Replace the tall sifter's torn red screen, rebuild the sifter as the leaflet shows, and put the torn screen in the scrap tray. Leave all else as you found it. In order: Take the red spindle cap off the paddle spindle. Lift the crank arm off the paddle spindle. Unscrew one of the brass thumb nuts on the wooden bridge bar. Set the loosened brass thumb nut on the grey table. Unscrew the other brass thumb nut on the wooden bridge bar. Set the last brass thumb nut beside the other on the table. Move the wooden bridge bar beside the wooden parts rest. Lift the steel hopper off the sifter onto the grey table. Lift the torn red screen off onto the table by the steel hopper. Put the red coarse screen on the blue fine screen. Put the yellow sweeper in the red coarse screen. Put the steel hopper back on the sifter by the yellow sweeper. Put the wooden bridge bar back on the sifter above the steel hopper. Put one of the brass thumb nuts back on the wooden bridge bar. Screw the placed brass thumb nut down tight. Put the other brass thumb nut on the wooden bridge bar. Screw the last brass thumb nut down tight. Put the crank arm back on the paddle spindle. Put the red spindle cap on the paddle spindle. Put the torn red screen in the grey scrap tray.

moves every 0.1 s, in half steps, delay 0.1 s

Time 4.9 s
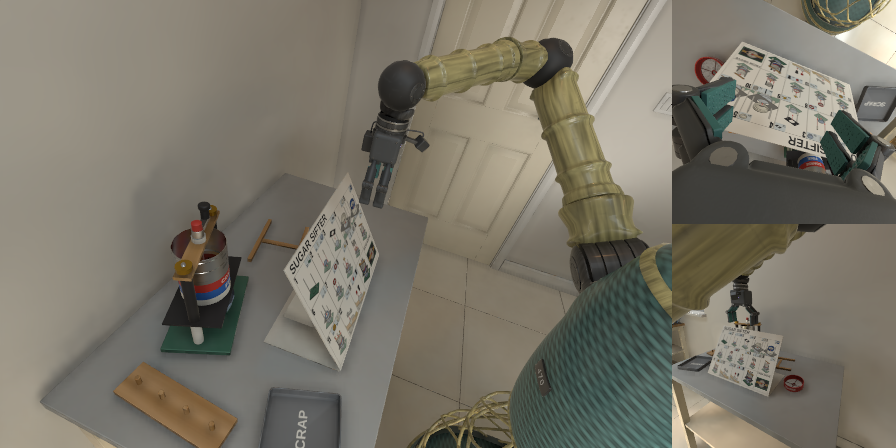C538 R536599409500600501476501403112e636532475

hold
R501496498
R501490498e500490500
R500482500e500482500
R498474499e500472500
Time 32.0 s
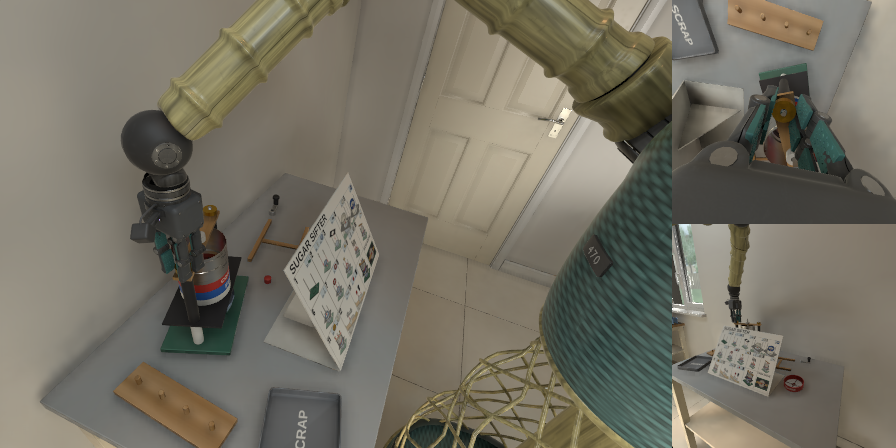C538 R447615354500600500410500543027e527485408

R500500500500500500493
R500500500500500500504
hold
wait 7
R500500500500452500500e499520527
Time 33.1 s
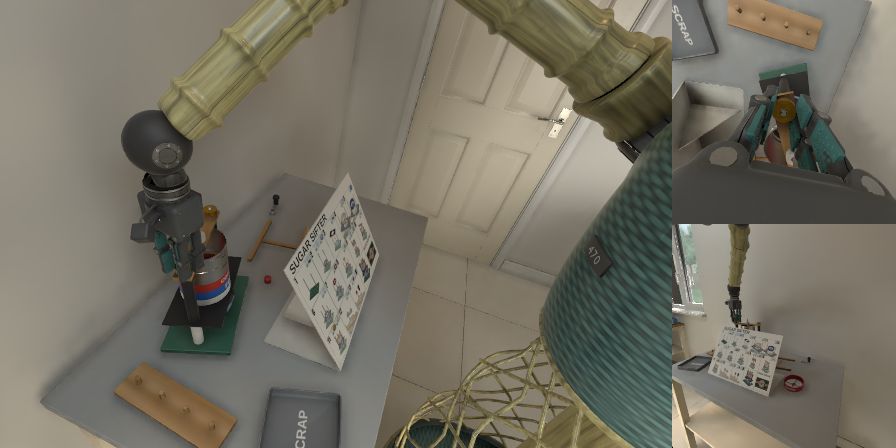C538 R447615354500600500410500543026e527485408

R500500500500404500500
R500500500499388502500e499540548
R500500500499390502500
R500500500500390500500e501538540
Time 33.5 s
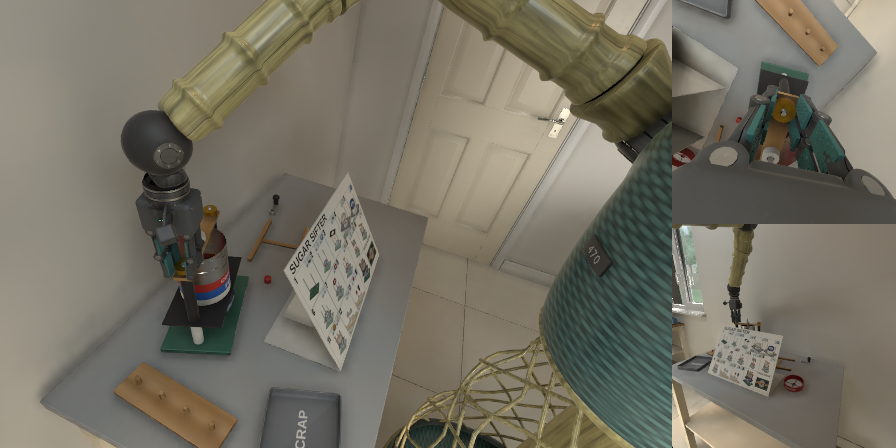C538 R447615354500600500401500489026e527490415

R498500499500390500500
R498500499500390500500e501538534
R500500500500392500500
R499500502500394500500e501534528
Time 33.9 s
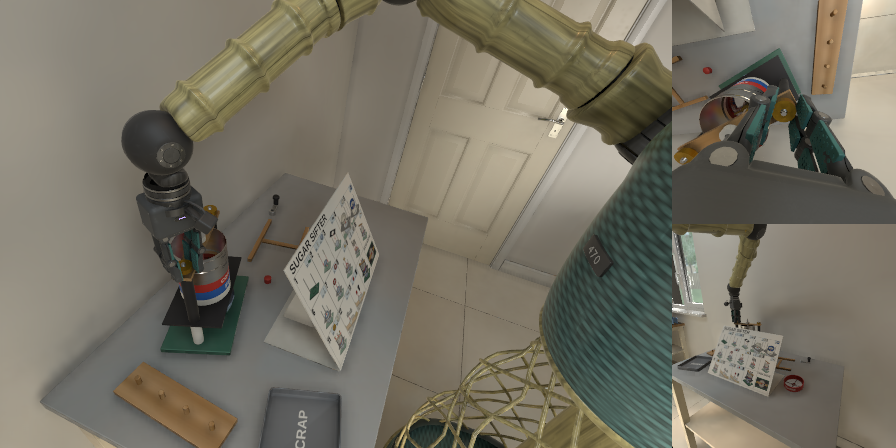C538 R447615354500600500441500420026e527498422

R500500500500396500500
R499500502500396500500e501534523
R499500502500396500500
R499500502500396500500e501528517
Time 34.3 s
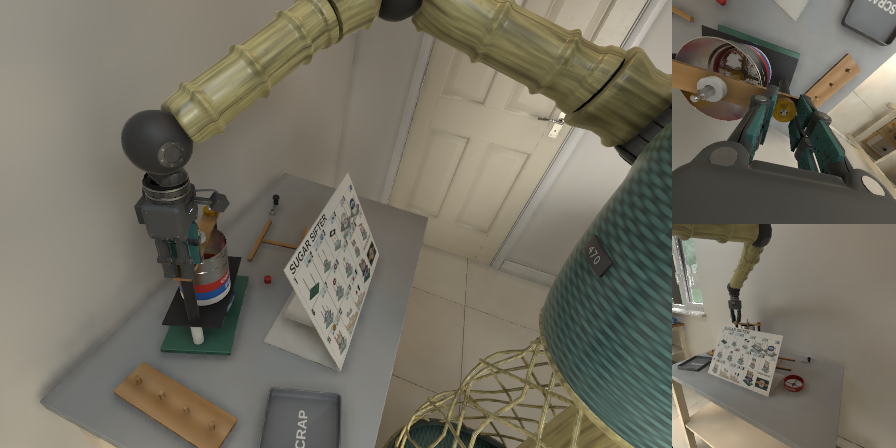C538 R447615354500600500516500401026e527504427

R499500502499396502500
R499500502499396502500e501524515
R499500502500396500500
R499500502500396500500e502522513
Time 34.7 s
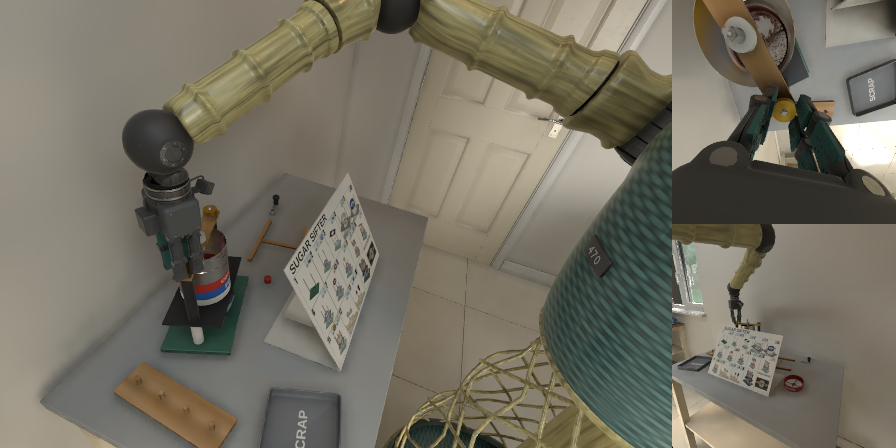C538 R447615354500600500580500441026e528510431

R499502502502396501500e502524513
R499500502501396503500
R499502502499394502500e499522508
R499502502500396500500
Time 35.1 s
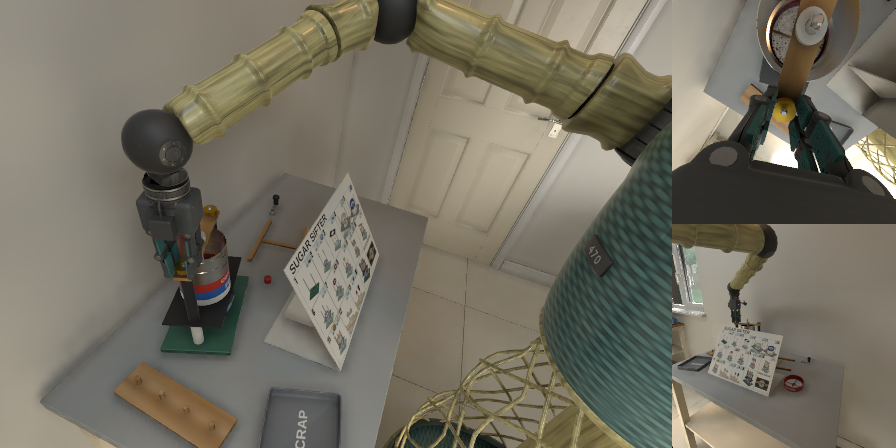C538 R447615354500600500599500515026e528514433

R499502502502396501500e501522509
R499502502501396503500
R499502502500396500500e502514507
R499502502500396500500e500520506
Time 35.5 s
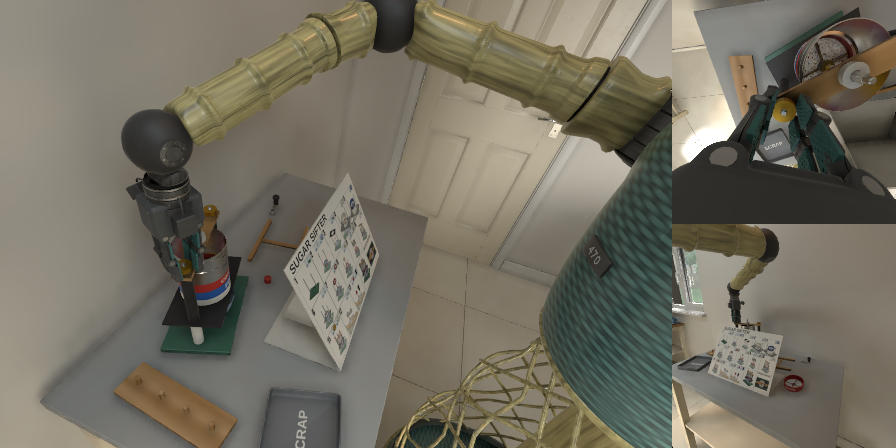C538 R447615354500600500560500580026e528518435

R499502502500396500500
R499502502499398502500e502512507
R499502502499402502500e502514507
R499502502500434500500
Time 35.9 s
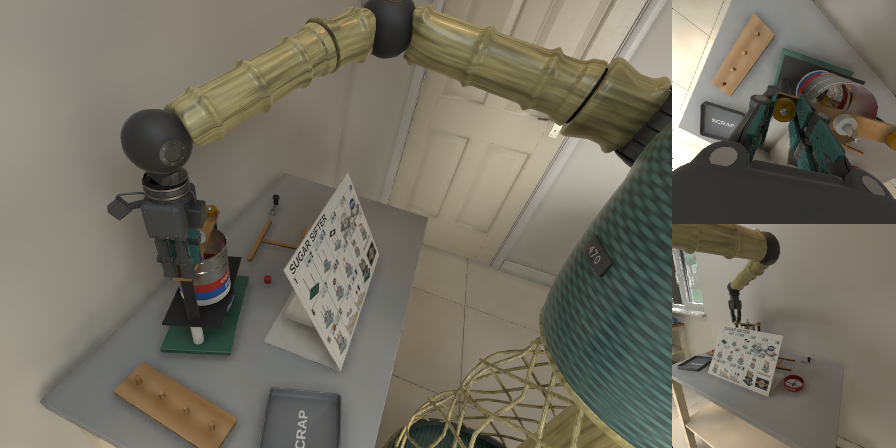C538 R447615354500600500486500599026e528521436

hold
R499502502500496500500
hold
R500500500
